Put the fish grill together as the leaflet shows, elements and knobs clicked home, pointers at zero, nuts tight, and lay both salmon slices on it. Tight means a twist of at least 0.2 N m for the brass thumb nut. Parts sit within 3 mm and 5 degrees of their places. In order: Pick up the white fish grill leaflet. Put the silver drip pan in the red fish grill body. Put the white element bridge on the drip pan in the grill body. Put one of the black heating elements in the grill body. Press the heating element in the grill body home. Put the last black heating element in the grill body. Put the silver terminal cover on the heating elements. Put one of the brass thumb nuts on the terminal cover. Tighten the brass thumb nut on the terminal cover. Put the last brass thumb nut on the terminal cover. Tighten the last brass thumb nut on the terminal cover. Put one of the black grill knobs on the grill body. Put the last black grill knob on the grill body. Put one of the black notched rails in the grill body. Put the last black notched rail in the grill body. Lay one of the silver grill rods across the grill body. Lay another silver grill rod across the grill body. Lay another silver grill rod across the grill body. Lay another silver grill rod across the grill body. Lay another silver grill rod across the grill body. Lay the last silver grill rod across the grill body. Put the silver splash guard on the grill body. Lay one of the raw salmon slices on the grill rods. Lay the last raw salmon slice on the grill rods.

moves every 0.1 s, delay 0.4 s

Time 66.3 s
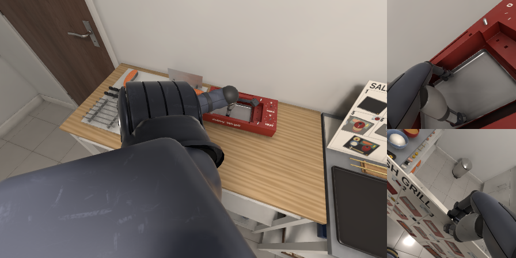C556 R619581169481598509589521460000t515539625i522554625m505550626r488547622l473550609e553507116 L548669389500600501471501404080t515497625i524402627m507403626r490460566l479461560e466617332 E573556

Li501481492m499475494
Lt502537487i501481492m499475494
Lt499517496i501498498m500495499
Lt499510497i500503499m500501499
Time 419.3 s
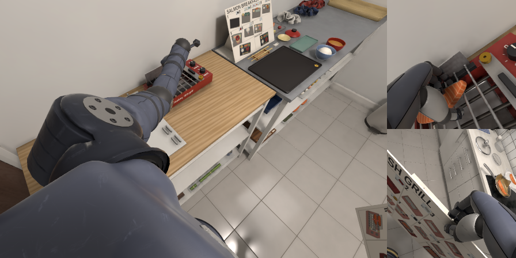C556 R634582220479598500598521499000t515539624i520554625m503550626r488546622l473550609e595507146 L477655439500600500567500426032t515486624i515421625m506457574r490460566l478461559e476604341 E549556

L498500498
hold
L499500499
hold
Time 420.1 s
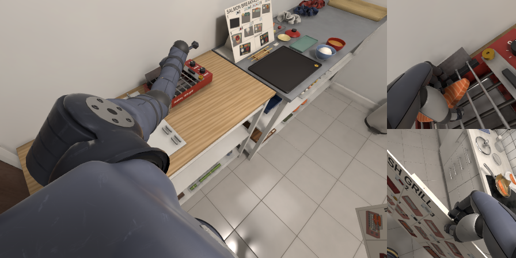C556 R634582220479598500598521499000t515539624i520554625m503550626r488546622l473550609e595507146 L475655438500600500567500426032t515486624i515421625m506457574r490460566l478461559e474606340 E549556

L488470505502500502500t500489500i500512500
L476480509503500503500t500491500i500506500
L468492513504500504500t500497500i500505500
L470498512504500504500t500497500
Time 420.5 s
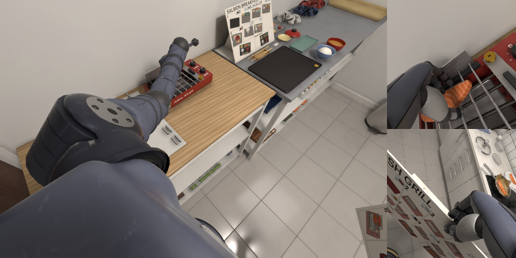C556 R634582220479598500598521499000t515539624i520554625m503550626r488546622l473550609e595507146 L475650438500600500567500426027t515482624i515424625m506457574r490460566l478461559e474606340 E549556

L478499509503500503500t500497499i500506499m500500499
L489500504t500498500i500501500m499500500
L497499501
Lm500500501
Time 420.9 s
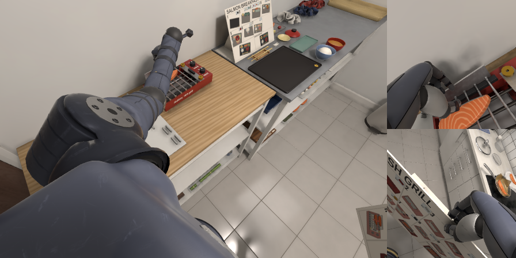C556 R634582220479598500598521499000t515539624i520554625m503550626r488546622l473550609e595507146 L466642442496600505567506426009t515470625i515435626m507457574r490460566l478461559e469603342 E549556

hold
L500501500
L500507499
L500513498500499500500
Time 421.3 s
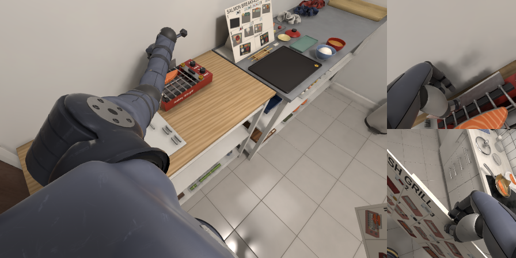C556 R634582220479598500598521499000t515539624i520554625m503550626r488546622l473550609e595507146 L460641444493600507567510426006t515469624i515438625m506457574r490460566l478461559e467602342 E549556

L500514498
L500512499
L500507500
hold
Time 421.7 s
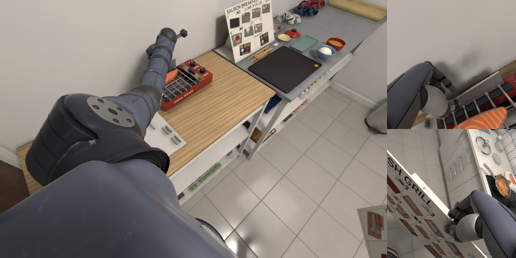C556 R634582220479598500598521499000t515539624i520554625m503550626r488546622l473550609e595507146 L460642444493600507567510426007t515469625i515438626m506457574r490460566l478461559e467603342 E549556

hold
Rm501495498r500498499 Lt500495500i501505500
L500500500t500494500
Li501506500
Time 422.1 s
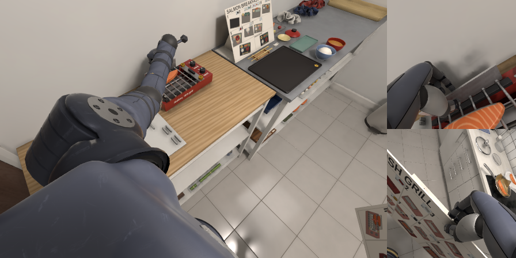C556 R634582220479598500598521499000t515539624i520554625m503550626r488546622l473550609e595507146 L460648444493600507568510427007t515469625i515438626m506457574r490460566l478461559e467603342 E549556

Lt500495500i500506500
Lt500495500i500506500
Lt500495500i501506499
Lt500498499
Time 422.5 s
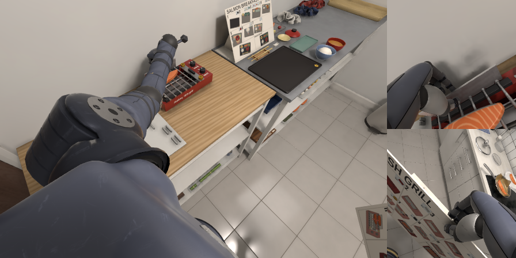C556 R634582220479598500598521499000t514539624i520554625m503550626r488546622l473550609e595507146 L460647444493599507568510427001t515465625i516441626m506457574r490460566l478461559e467603342 E549556

Lt500494497i501508497m500500498r500500499l501500499
Lt501490496i502511496m500500497r500500497l501500497
Lm500500497
Lt501490497m500500497r500500497l501500497
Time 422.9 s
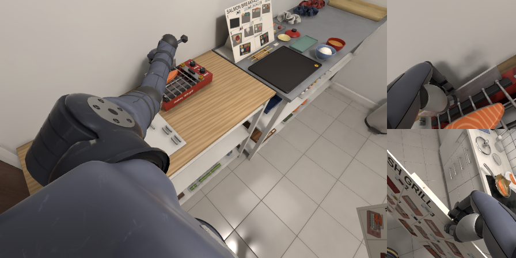C556 R634582220479598500598521499000t514539624i520554625m504550626r487546622l473550609e595507146 L460647444493599507568510427000t515461625i516446626m506457574r490460566l478461559e467603342 E549556

Lm500500497r500500497l501499497
L500500500i501511496m500500497r500500497
hold
L500497500m500500497r500500497l500500498
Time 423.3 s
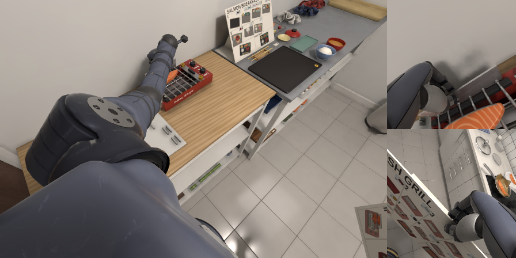C556 R634582220479598500598521499000t515539624i520554625m504550626r487546622l473550609e595507146 L460648444493600507568510427000t515460624i517447626m506457572r490460563l479461557e467603342 E549556

L500494500
L499493500m500500497r500499498l500499498
L499493499
L499495500m500499498r499499499l500499499
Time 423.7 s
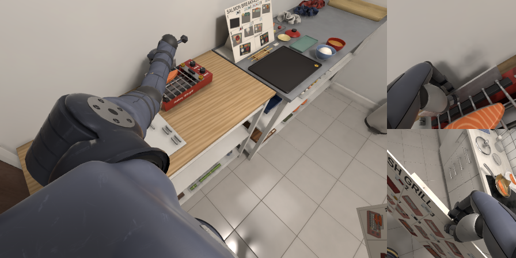C556 R634582220479598500598521499000t515539624i520554625m504550626r487546622l473550609e595507146 L460648444493599507568510427000t515460624i517447626m506457568r491460560l480460554e467603342 E549556

L499498501
L499502501
L500505500m500499499r500499499l500499499
L500505500
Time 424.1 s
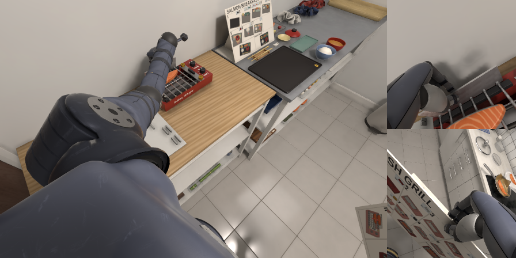C556 R634582220479598500598521499000t515539624i520554625m504550626r487546622l473550609e595507146 L460645444493599507568510427000t515460624i517447626m506457565r491460558l479459552e467603342 E549556

L500504499
L500502499r500498499
L499501500
L499501500
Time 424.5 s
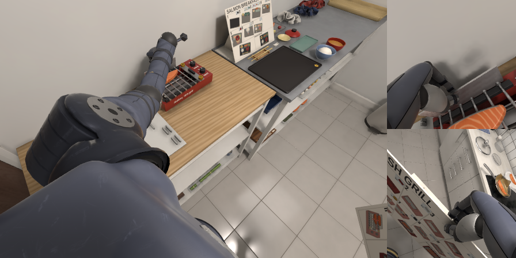C556 R634582220479598500598521499000t515539624i520554625m504550626r487546622l473550609e595507146 L460646444493600507568510427000t515460624i517447626m506455564r490459557l479459551e467603342 E549556

L500500500
hold
hold
Lt501492497i501508497
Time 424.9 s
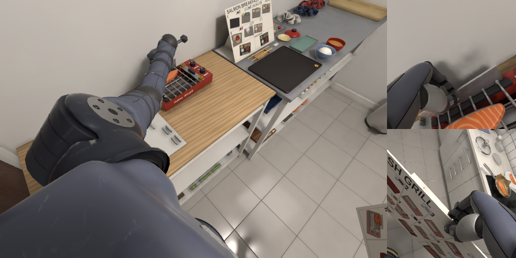C556 R634582220479598500598521499000t515539624i520554625m504550626r487546622l473550609e595507146 L460648444493599507568510427000t515460624i517447626m506455563r490457556l478458550e467603342 E549556

Lt500497499i500503499
Lt500501500i500499500
Lt500502500i500498500
Lt500503500i500497500
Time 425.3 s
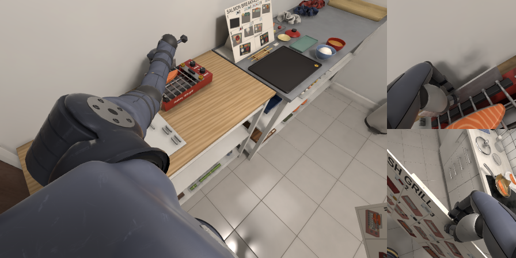C556 R634582220479598500598521499000t515539624i520554625m504550626r487546622l473550609e595507146 L460648444493599507568510427000t515460624i517447626m506455563r490457556l478458550e467603342 E549556

Lt500504500i500496500
Lt500507500i499492500m500502503r500502504l501502502
Lt500505500i499494500m500501503l501502505
Lm500501507r500502507
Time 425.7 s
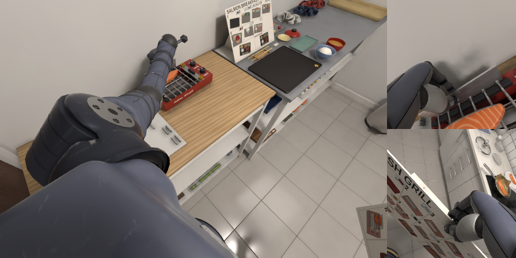C556 R634582220479598500598521499000t515539624i520554625m504550626r487546622l473550609e595507146 L460648444493599507568510427000t515462624i516445626m506455563r490457556l478458550e467603342 E549556

Lm500500504r500500504l500501506
Lr500500502
Lm500500502r500500502l500500503
Ll500500502
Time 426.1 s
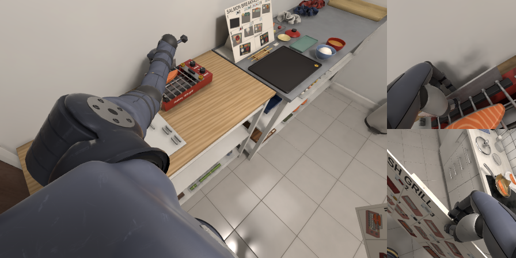C556 R634582220479598500598521499000t515539624i520554625m504550626r487546622l473550609e595507146 L460648444493599507568510427006t515468624i516439626m506456566r490459559l479460553e467603342 E549556

L499498500m500500502r500500502
L500490500m500500502r500500502
L501483498t500503500i500497500m500500502
L506485490499500498500t500512500i500488500m500500502r500501501
